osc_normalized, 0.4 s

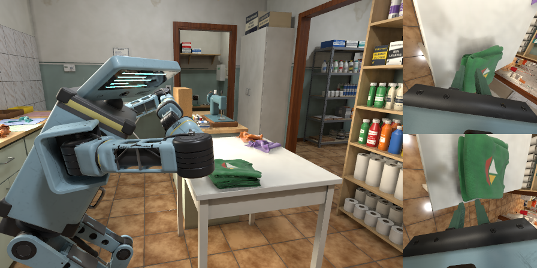R 495 -83 926, 60 14 -79, 77 19 62, 24. L 494 79 929, 62 -10 -78, 76 -15 63, 24. Base. Camera 251 -932 1291, 24 94 -25, 97 -24 1

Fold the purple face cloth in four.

[0.038, -0.032, 0.181, -0.068, 0.282, -0.037, 0.56, 0.049, 0.083, 0.181, 0.059, 0.287, -0.036, 0.56, 0.000, 0.000, 0.000]
